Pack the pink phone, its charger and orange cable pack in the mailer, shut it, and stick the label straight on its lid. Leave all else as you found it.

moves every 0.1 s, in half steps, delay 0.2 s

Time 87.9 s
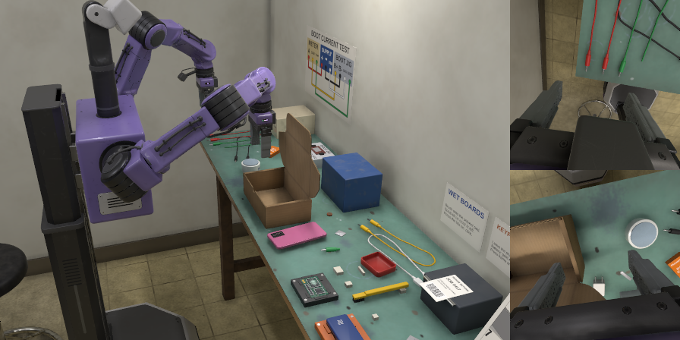C526 R505666616500600500472500596094e483602536 L456666710500600500528500404094e422577641

hold
R500496500 L500496500
R500486500e500486500 L500486500e500486500
R500470500e500470500 L500470500e500470500
R500452500e500454500 L500452500e500454500
R498440499e498446499 L498440499e496448499
R500438500e498444499 L498438499e496446499
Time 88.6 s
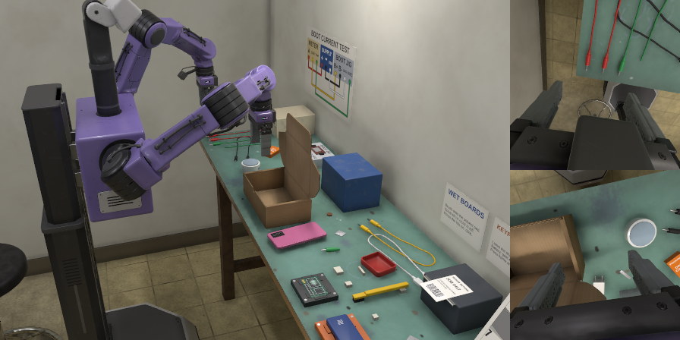C526 R505664616500600500472500596094e483600536 L456664710500600500528500404094e422575641

R500442500e498446499 L500442500e496446499
R500446500e500448500 L500446500e500448500
R500450500e500448500 L500450500e500448500
R500452500e500448500 L500450500e502448501
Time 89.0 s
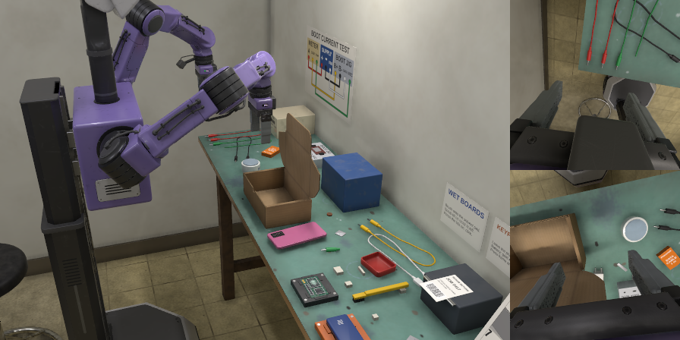C526 R505654616500600500472500596094e483590536 L456653710500600500528500404094e421566641

R500450500e500448500 L500450500e502448501
R498446499e500448500 L500448500e500448500
R500448500e500448500 L500448500e500448500
R500450500e500448500 L500448500e500448500
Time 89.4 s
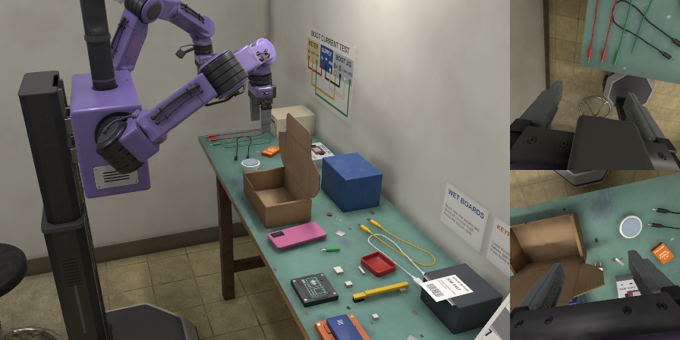C526 R505643616500600500472500596094e483579536 L456643710500600500528500404094e421554641

R500456500e503452499 L500456500e504450501
R500468500e504462499 L500470500e506458502
Re503478499
hold
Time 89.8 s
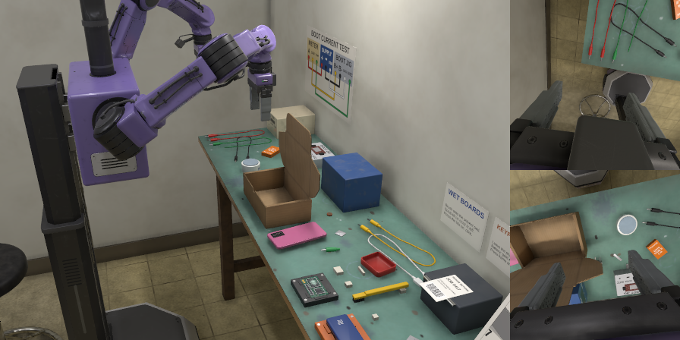C526 R505636616500600500472500596094e483572536 L456635710500600500528500404094e421547641

hold
hold
hold
L499498497
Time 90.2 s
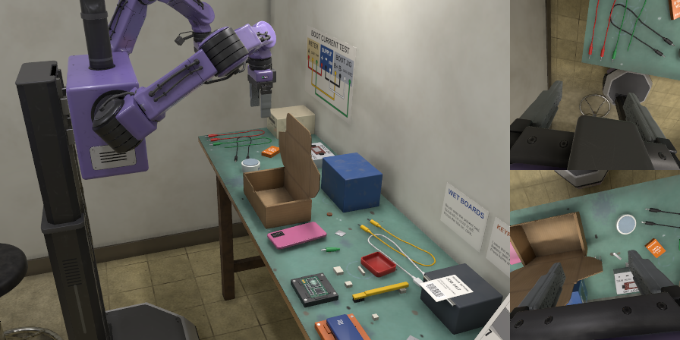C526 R505634616500600500472500596094e483569536 L456634710500600500528500404094e422544641

L500506494497504503500
L498520487493514508500e496498522
L498538476486528516500e490496545
R500500500 L498552463482544521500e484494569
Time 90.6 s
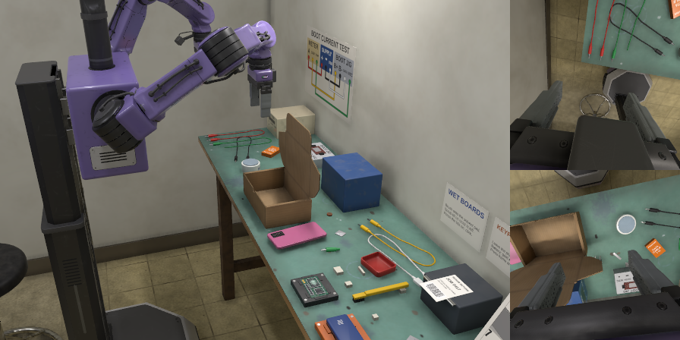C526 R505634616500600500472500596094e483569536 L456634709499600499527499404094e422544641

L504560455479558524500e480498586
L514558448478570520500e474502601
L530550447478580513500e468512612
L547534451482586502500e462520618
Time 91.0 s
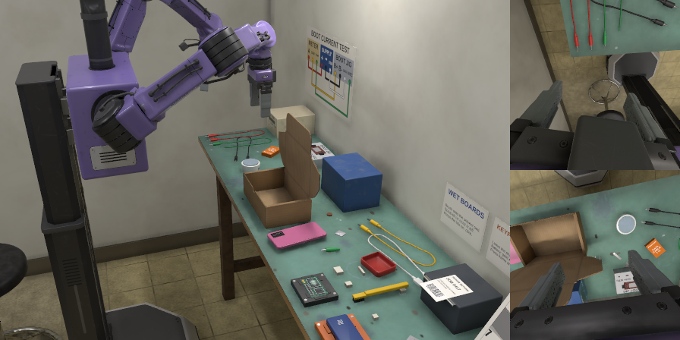C526 R505634616500600500472500596094e483569536 L456643703485598490500490400094e420544652

L563516461488586492500e458528617
L578496473497580480500e455534609
L585478482501570473500e454538598
L586466492505558468500e457540584
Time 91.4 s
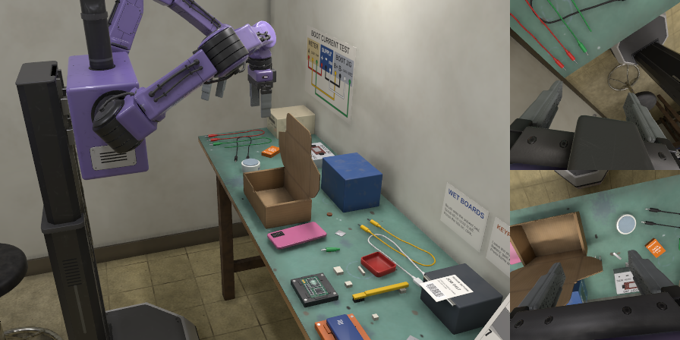C526 R505634616500600500472500596094e483569536 L467649694479597492446481418094e412548676

L575460499505544468500e463536568
L558464504506530472500e472528549
L537474503504518482500e480518531
L518486502503508491500
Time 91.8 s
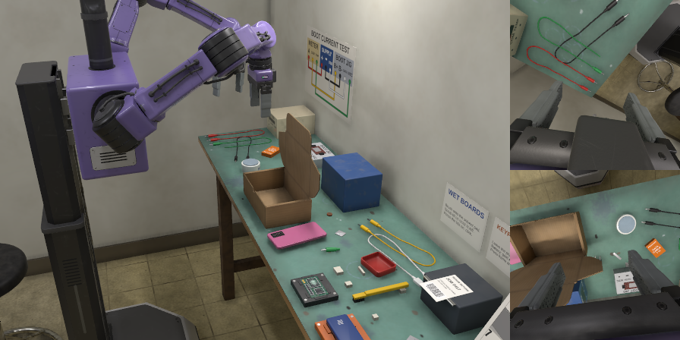C526 R505634616500600500472500596094e483569536 L480643693496600499422496438094e406555689

hold
hold
hold
hold
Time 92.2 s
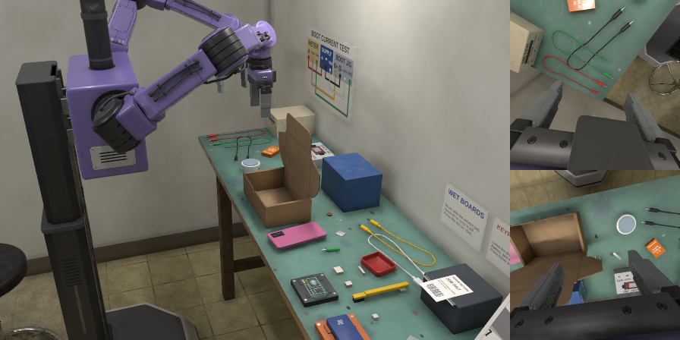C526 R505634616500600500472500596094e483569536 L483641694500600500420500441094e404556691

B499500495
B497500482
L501500498 B493500463
R500498494 L502498494 B490500447
B488501438
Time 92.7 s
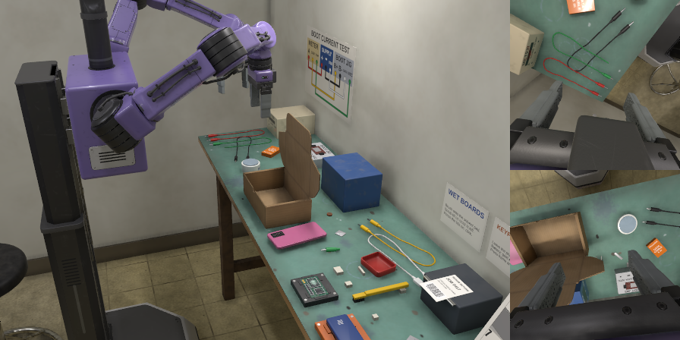C526 R506634613500600500475500597094e479569531 L485641691500600500418500443094e409556690

R498498493 B488501437
B490501444
B492500457
B495500475
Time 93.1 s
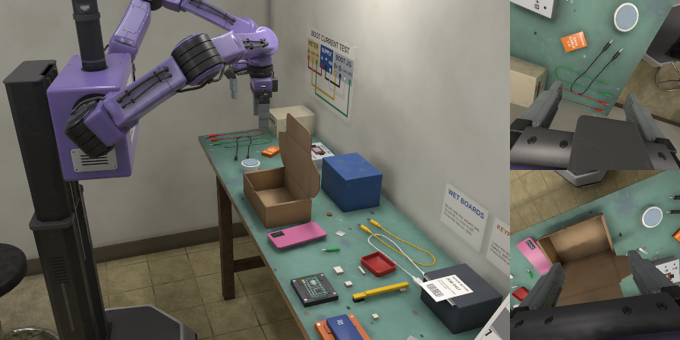C526 R505634589500600500493500600094e464569514 L499641670500600500409500459094e424556683

R501500504
R501500504 L499500504
hold
hold
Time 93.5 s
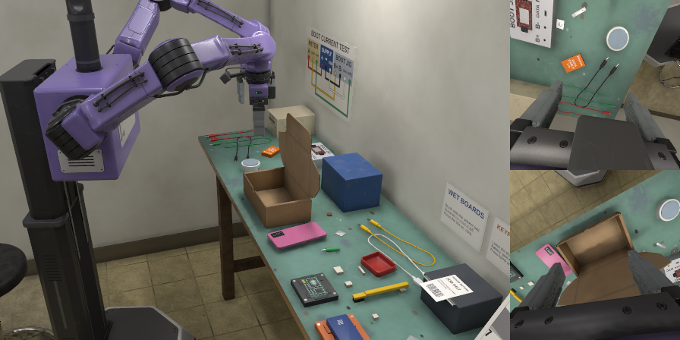C526 R503634581500600500499500600094e460569510 L503641662500600500406500465094e427556681

L498500499
hold
hold
hold
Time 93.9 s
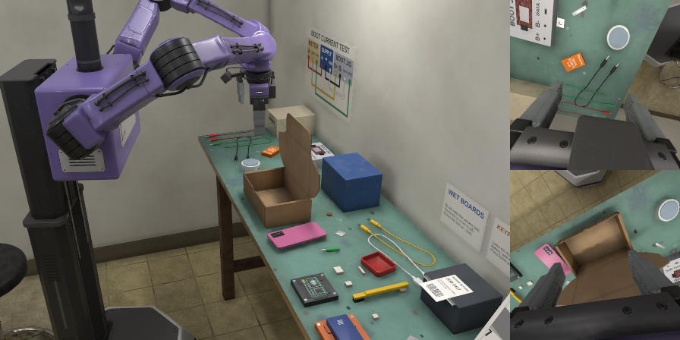C526 R504634582500600500499500600094e460569511 L503641663500600500407500464094e427556681

R501506492500510500500 L505512504498494499500
R501516479500524500500 L512526508495488496497
R503532456500548500500 L524554515490474492500
R503546439500568500500 L538578524485462488495
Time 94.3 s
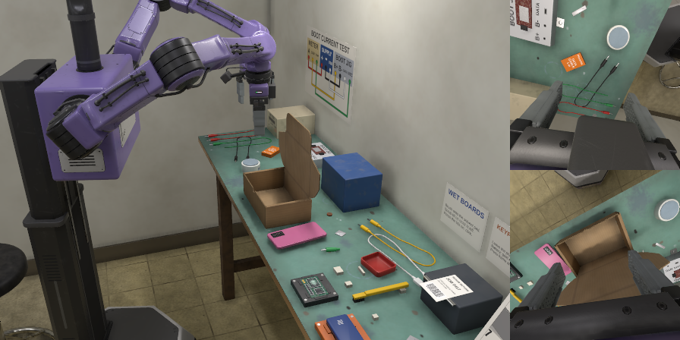C526 R503634582500600500500500600094e460569510 L503641663500600500407500464094e427556682

R505556427500584500500 L549598530481452487500
R505560421500590500500 L552608533480448484500
R506562419500592500500 L551608535480448484500
R504562418500594500497 L548600532482452485497
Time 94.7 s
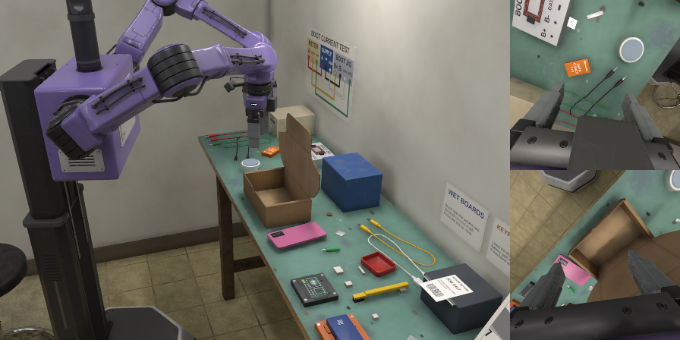C526 R504641573500600500536500593094e460571502 L508653667506600493416501446089e431561684

R504562418500596500500 L537578526487462489500
R502562418500596500500 L526552518491474490500
R502564416500594500500 L514526509496486494500
R504562417500594500500 L505510504
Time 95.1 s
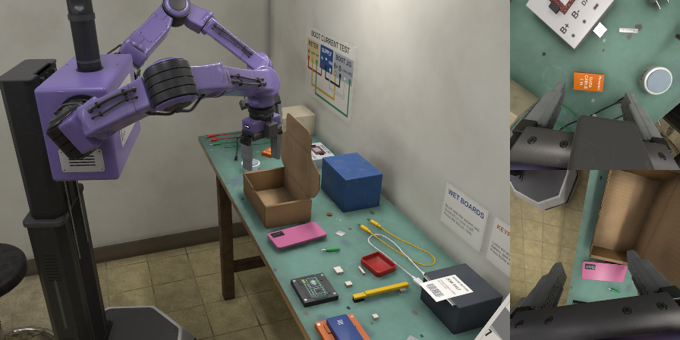C526 R505653557500600500585500553091e458576489 L517672673518597485437500423086e439572688

R509558422500594500500
R516554431500596500500e492522469
R525550443499594502500
R537542456500594500500
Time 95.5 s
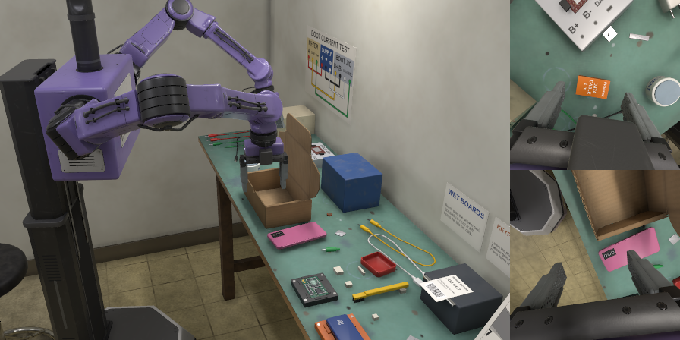C526 R506663544500600500600500505091e456580482 L518675674520597484440500420086e439572688

R549534469500594500500
R562528482498594499497
R571518498500592500500
R575512510500586500500
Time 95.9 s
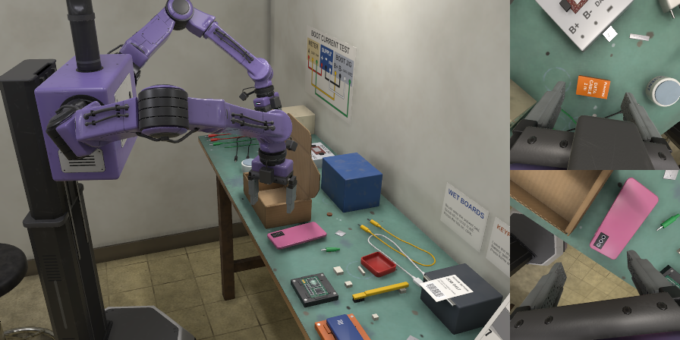C526 R512671535500600500586501450091e457584480 L518675674520597485440500420086e439572688

R563506514501568498500
R547502512499546497500
R525498507499524497500
R509498503
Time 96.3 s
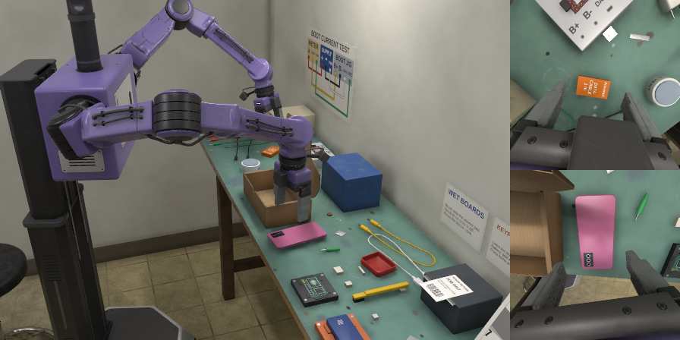C526 R525674536499600500546500411088e464589489 L519675674520597485440500420086e439572688

hold
R500500500500500500500
hold
hold
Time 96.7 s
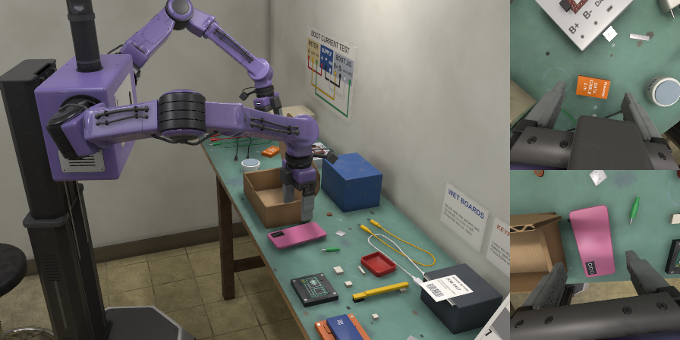C526 R527674536500600500540500408088e464589490 L518674674520597485440500420086e439572688

R500518500 L500518500
R500538500500500500497 L498540499500498500497
R500570500 L498572499e523538506
R502590501 L500590500e530550506
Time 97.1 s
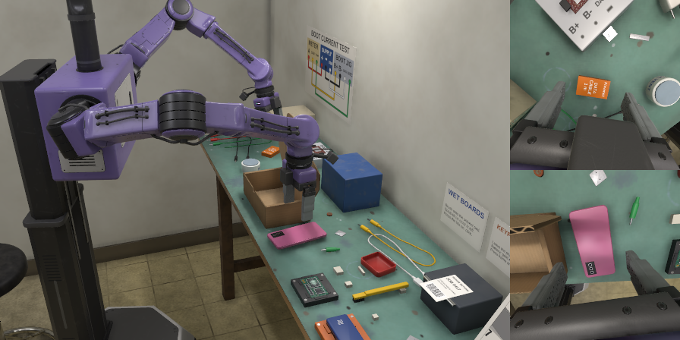C526 R527674536500600500540500408088e464590490 L518675674520597485440500420086e440573688

R500590500 L499590502e528550504
R499572502 L498572499
R500544500 L498544499
R498522499 L498520499
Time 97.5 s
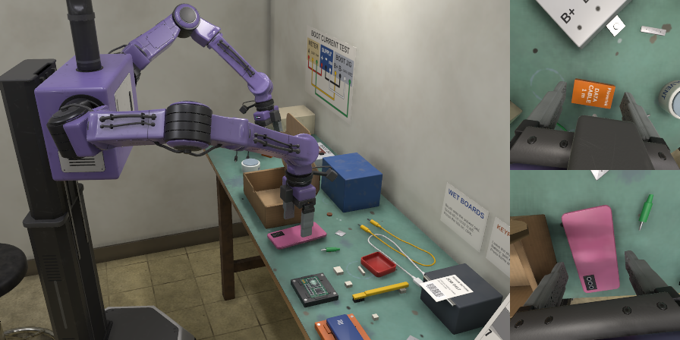C526 R528690537499600500540500408085e467599492 L518691674520597485440500420083e446582688

L500506500
hold
hold
R500500500500500500497 L500498500500500500497
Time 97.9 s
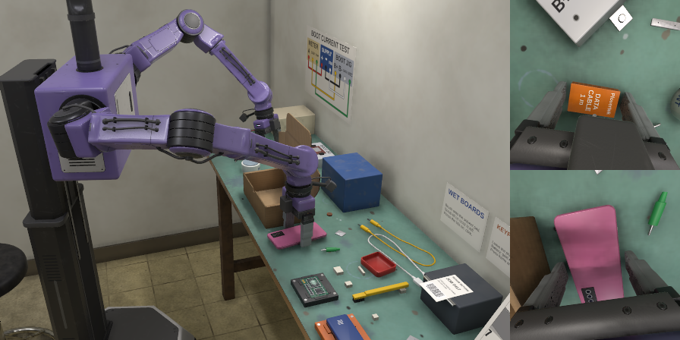C526 R527694537500600500539500408085e468600493 L518695674520597485440500420083e447584688

R500500500500500500496 L500498500500500500496
R500500500500500500497
L500500500500500500497
R500498500500500500497
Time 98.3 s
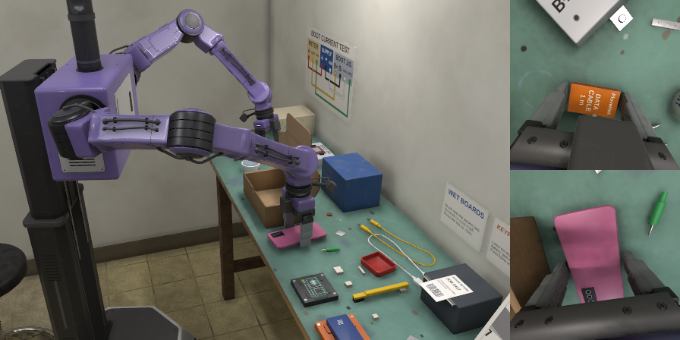C526 R528694537500600500539500408081e468600492 L518695674520597485440500420079e447584688

L500500500500500500497
R500498500500500500497
L498500499500500500497
R500500500500500500497
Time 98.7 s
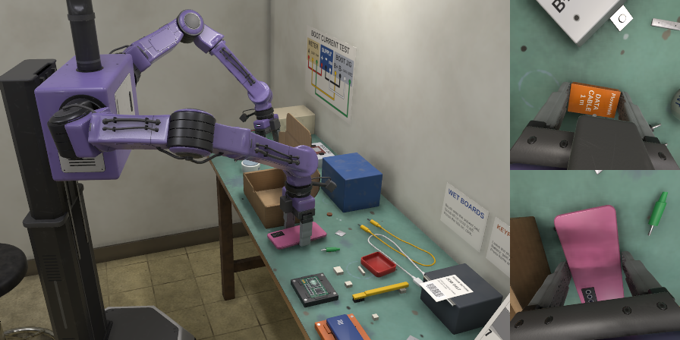C526 R528694537500600500539500408076e468600493 L518695674520597485440500420073e447584688

L500500500500500500497
hold
hold
R500498500 L500496500
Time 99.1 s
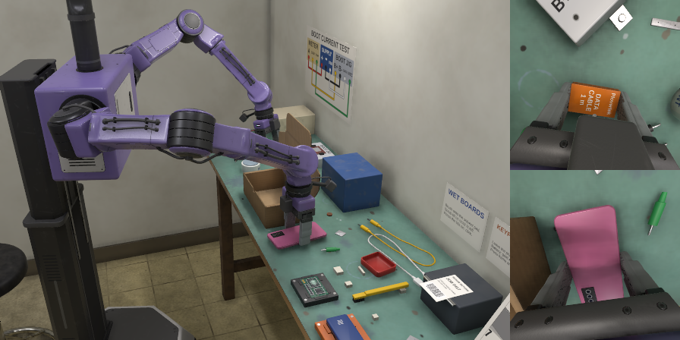C526 R528694537500600500539500408072e468600493 L518695674520597485440500420069e447584688

R500482500 L500480500
R500458500 L500456500
R500420500 L498418499
R498394499 L498392499
R498398499 L498394499
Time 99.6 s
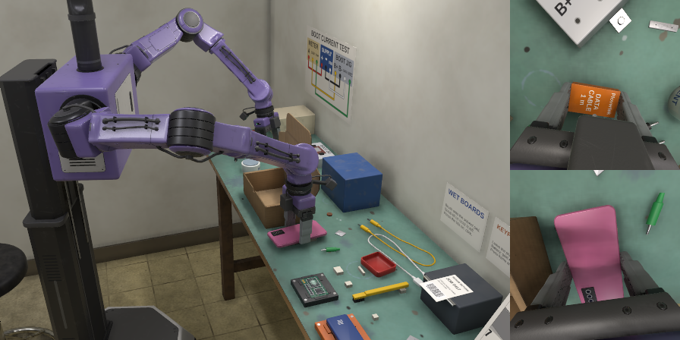C526 R528691537499600500539500408072e467599492 L518692674520597485440500420069e445582688

R498420499 L498418499
R500456500 L500454500
hold
R500496500
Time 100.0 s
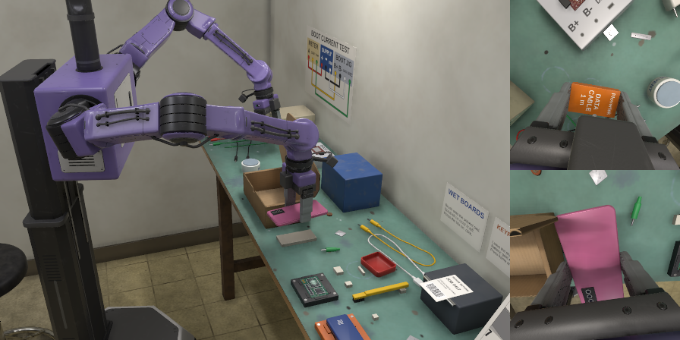C526 R527675536500600500540500408072e464590490 L518675674521597485441500420069e439573688

hold
L498498499
hold
hold
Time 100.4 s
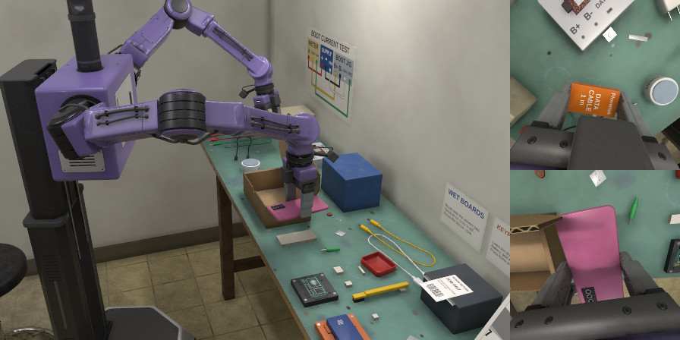C526 R528673536500600500539500408072e464589490 L518673674520597485440500420069e438571688

hold
hold
hold
R487498489500492500500 L488498492500506500500
R470500470500480500500 L476496479500514500500
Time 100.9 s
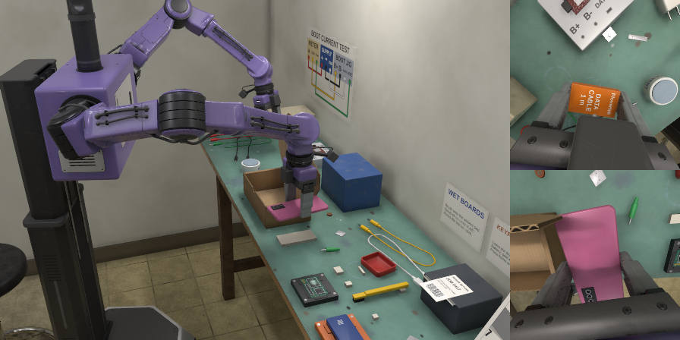C526 R528673536500600500539500408072e464589490 L518672674520597485440500420069e438571688

R442500441500460500500 L454494456500530500500
R423502426500444500500 L436492437500544500500
R420502444502434501500 L419490418498554499500
R434502483502430501500 L409490410498560499500
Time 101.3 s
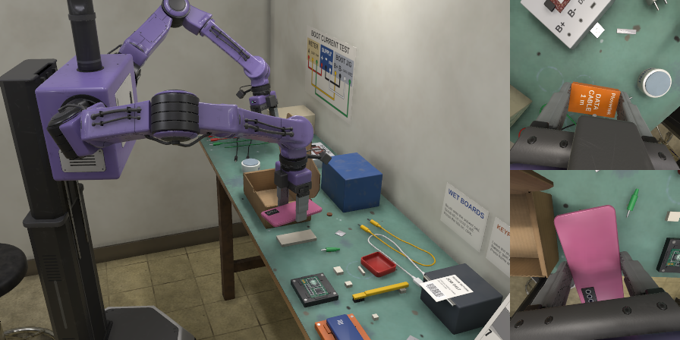C526 R520673528500600500557500418072e458587480 L512672667518597482429500430069e435569689

R463500550500426500500 L410492413500560500500e464492517
R490500605500424500500 L418494422500556500500e472494513
R506498642499424502500 L438496442500544500500
R511498655500426500500 L457496461499530502500
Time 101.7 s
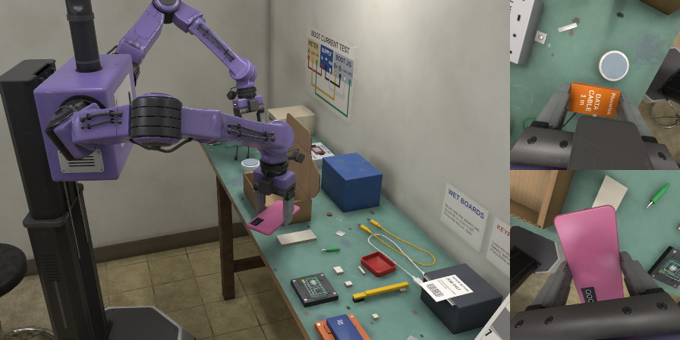C526 R511673532500600500587500450072e456585478 L496670652511597477409501459069e428567692

R510498656500426500500 L476498479499516502500
R511500655501424498500
R511512648500424500500
R510528637502428501500
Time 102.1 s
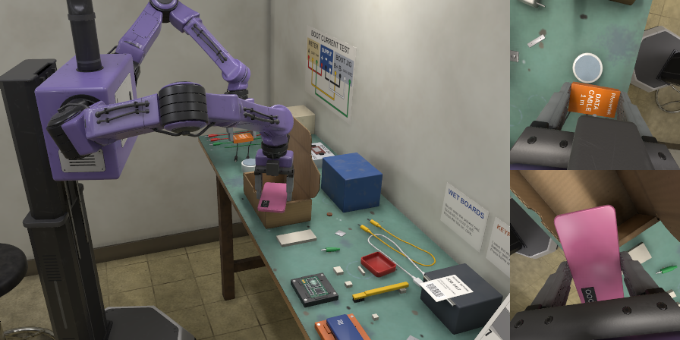C526 R513673556500600499599500488072e464586492 L491670647507597475404500471069e427567692

R508560603502450501500
R505586563503474499500
R503596527
R501584509
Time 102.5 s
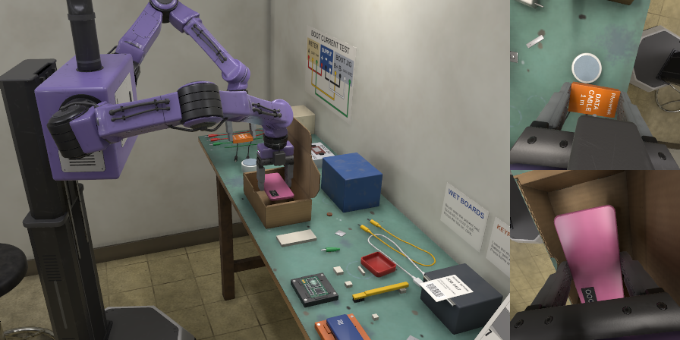C526 R515680578499600499596501527072e470592512 L491670647507597475404500472069e427567692

R502558501
R500534500
R500516500
R498508499500500500509
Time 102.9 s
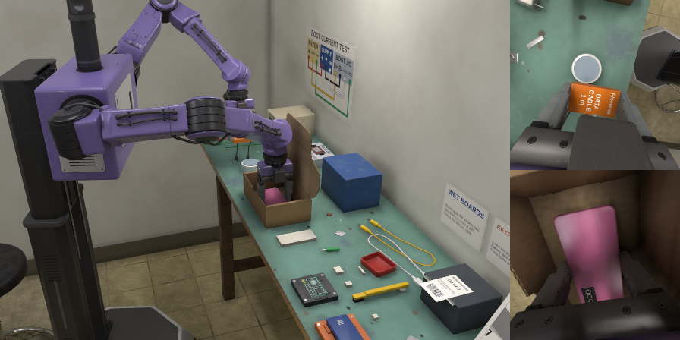C526 R515694580500600500596500528072e472603518 L491670647507597475404500472069e427567692

hold
hold
hold
hold
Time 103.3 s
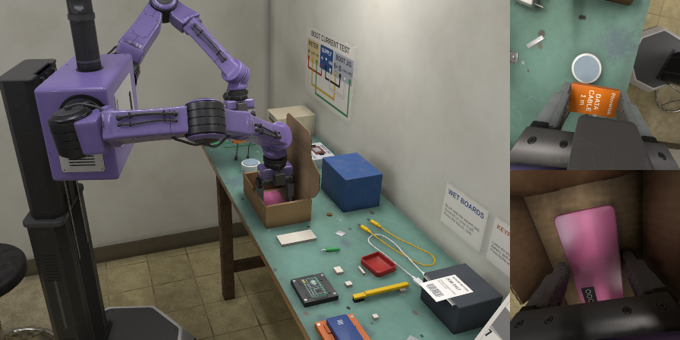C526 R515695580500600500596500528081e472603518 L491670647507597475404500472069e427567692

hold
R500482500 L505500485
R501458498 L513500464
R502420494e494448487 L525502430
R506396483499498497500e488430479 L533502401
R514398448496492494500 L540504376
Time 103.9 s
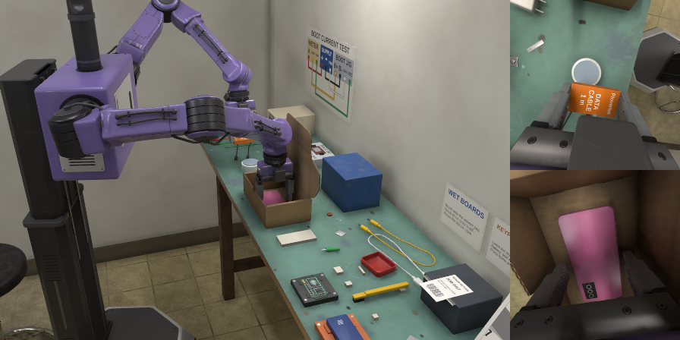C526 R515689580500600500596500529081e472599517 L493670642507597475404500472069e431566689

R525420407491482488500 L544504365
R536454370489476483500 L546506359
R542478354488472481500 L547504357
R544492348486470480500 L547504357
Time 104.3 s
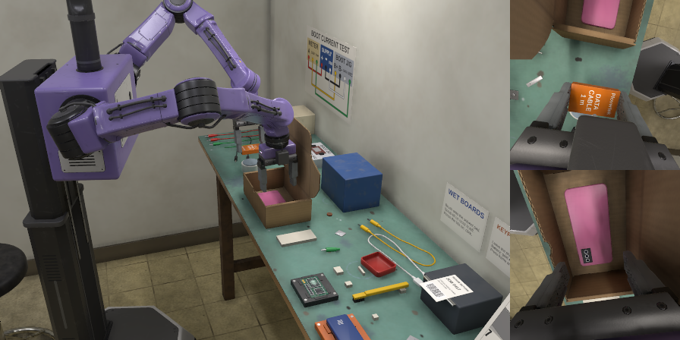C526 R518675570505600497594496535081e469590510 L499671623507597476404500472069e442565678

R546490349486470480500 L548504360
R556470361486468480500 L548508360
R566444375487468478500 L547510362
R575420397486470480500 L544520365
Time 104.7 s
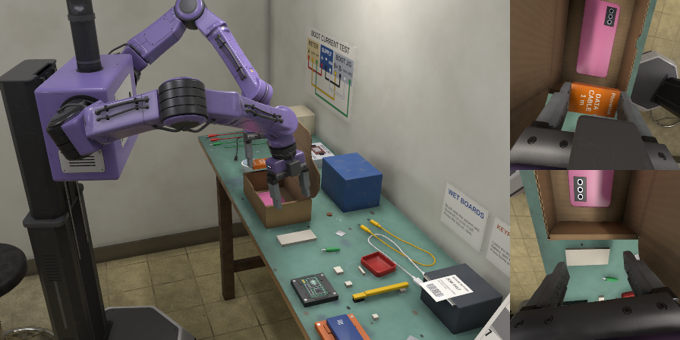C526 R527672540520598492583488554081e462584490 L509672595507597476404500472069e456568654

R575410414486472480500 L543534375
R564420440488478485500 L534556400e535572419
R546442459491486488500 L526574427
R524468481 L515576459
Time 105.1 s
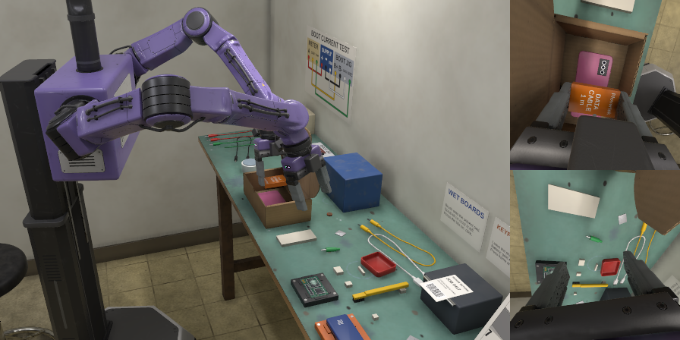C526 R539659525532594489572483568081e458580485 L516676575506597476404499472069e462575640

R509486493 L508568484
L503546499
L501526503499500497500
L500512500
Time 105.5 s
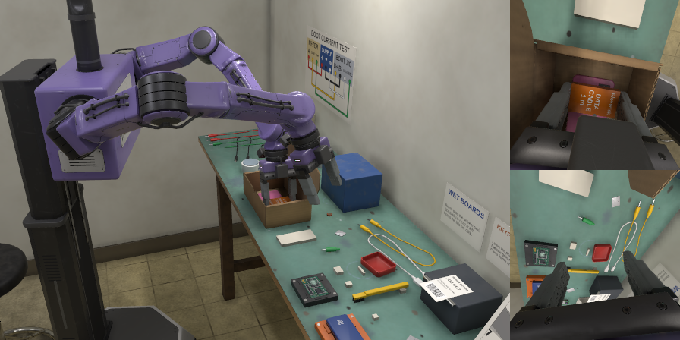C526 R543653521536593488568483571081e456578483 L518689567507597475404499472069e467587631

R500500500500498500500 L500506500500500500510
L500504500500500500500
hold
hold
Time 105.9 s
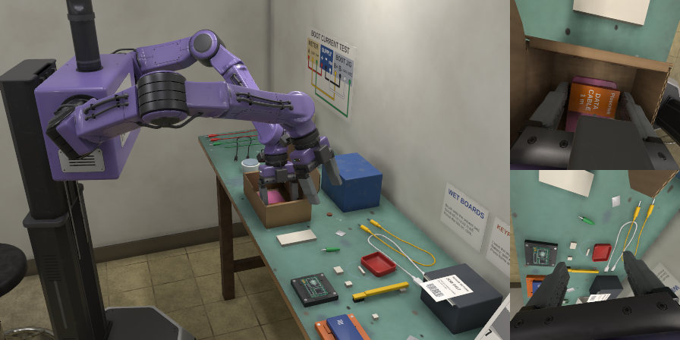C526 R543653521536593488568483571081e456578483 L518691568507597475404500472079e467589630

hold
L499484502
L499464504
L491434520
L479414541500504500496
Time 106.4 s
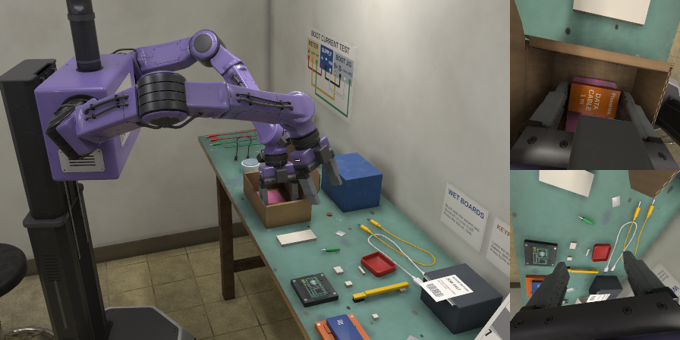C526 R543653521536593488568483572081e456578483 L518691568507597475404500472079e467589631

L462416576503524497500
L448434603508546496495
L439460623510560495500
L436480630510562495500e464472623
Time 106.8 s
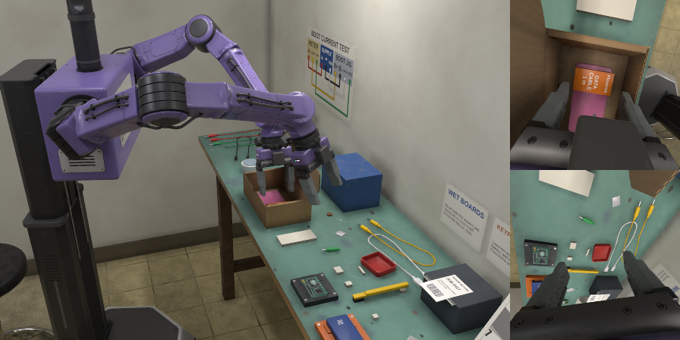C526 R543653521536593489568483572081e456578483 L514677576507597475402502479072e462575643

L433494633508558496500e460484624
L433498635508556496495e452492621
L434500636510556497500e446496615
L441502636510558495496
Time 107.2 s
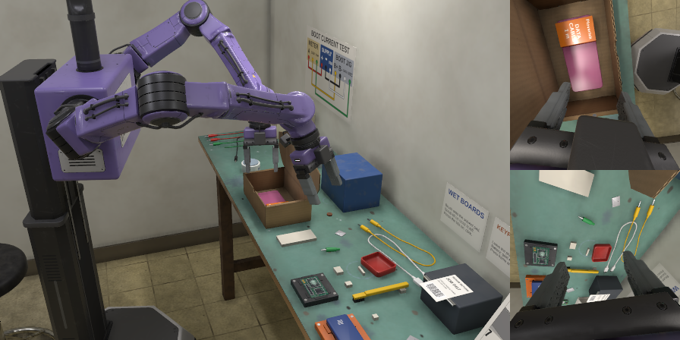C526 R543653521536593488568483572081e456578483 L504673596503598478401505511072e457571659

L469502635510564495500
L507502630510568495497
L558502610510568495500
L599504586510566495497
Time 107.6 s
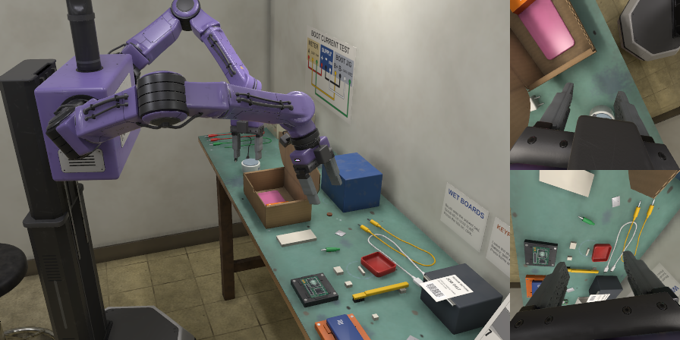C526 R543653521536593488568483572081e456578483 L495673622499599484413507549060e445573682

L627504560511562493500
L638502541511560493496
L640504512511562493500
L635506480511564493500
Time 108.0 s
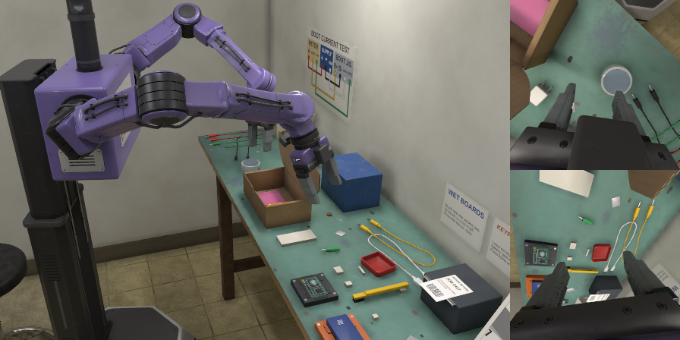C526 R543653522536593488568483572081e456578483 L508673636497599489436506576057e449579683

L615510441509564493500
L590510415509558493497
L559510417506544494500
L536506436504530495500
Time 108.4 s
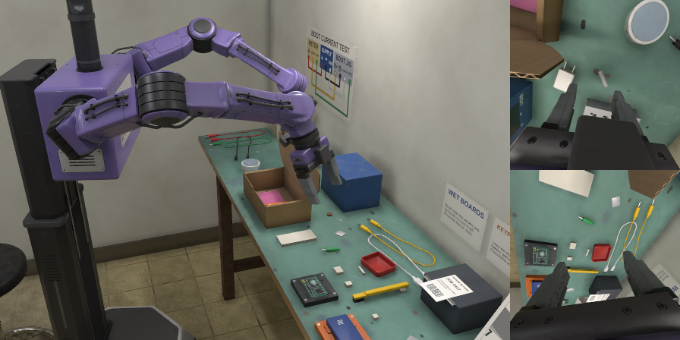C526 R543653522536593488568483572081e456578483 L532674634497600496469503595053e462589669

L517504466
hold
L501500496
hold
